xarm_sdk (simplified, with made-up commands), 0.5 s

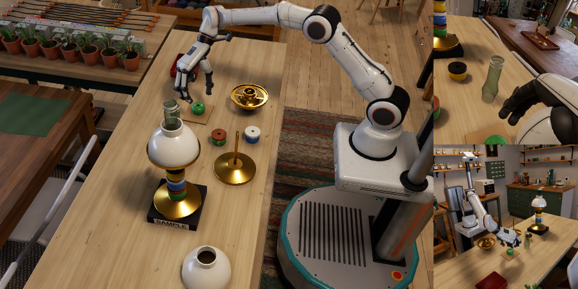R 730 -76 96, -22 24 -95, 74 67 -1, 67, tips 21 22 177, 34 111 178, 9 111 178, -14 57 93, -30 56 84. Base. Camera 459 1119 1052, 11 -70 -71, -98 -18 2
arm.set_servo_cartesian([729.9, -76.4, 96.4, -179.7, -18.8, 132.1])
arm.set_gripper_position(421)
arm.move_thumb(21.4, 22.1, 176.5)
arm.move_index(33.9, 110.9, 178.2)
arm.move_middle(9.3, 110.8, 177.8)
arm.move_ring(-14.1, 57.4, 93.5)
arm.move_little(-30.2, 55.9, 84.4)
base.move(0.0, 0.0, 0.0)

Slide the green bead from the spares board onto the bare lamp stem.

arm.set_servo_cartesian([730.5, -76.5, 74.1, -179.8, -18.3, 132.0])
arm.set_gripper_position(419)
arm.move_thumb(21.4, 22.2, 176.5)
arm.move_index(33.9, 110.6, 178.1)
arm.move_middle(9.3, 110.3, 177.8)
arm.move_little(-30.6, 55.9, 84.1)
